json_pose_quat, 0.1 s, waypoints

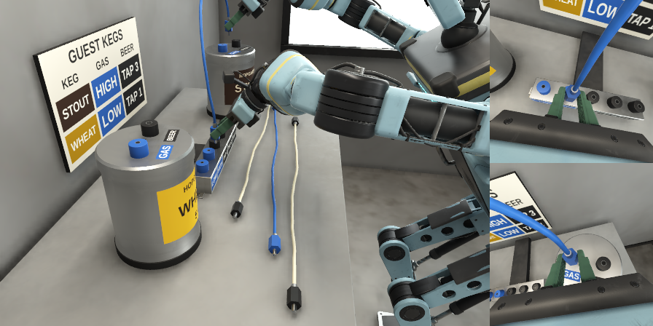R 723 -357 316, 71 -1 -71, -3 -100 -1, 24. L 681 52 130, 70 -1 -71, -2 -100 -1, 24. Base. Camera 481 885 546, 13 -85 -51, -99 -15 1
{"right": {"position": [0.723, -0.357, 0.316], "rotation": [0.000, 0.923, -0.013, 0.384], "gripper": 0.024}, "left": {"position": [0.681, 0.052, 0.130], "rotation": [0.001, 0.925, -0.009, 0.380], "gripper": 0.024}, "base": [0.000, 0.000, 0.000]}

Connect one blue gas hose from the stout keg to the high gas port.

{"right": {"position": [0.725, -0.356, 0.314], "rotation": [0.001, 0.923, -0.013, 0.384], "gripper": 0.000}, "left": {"position": [0.683, 0.052, 0.130], "gripper": 0.000}, "base": [0.000, 0.000, -0.001]}
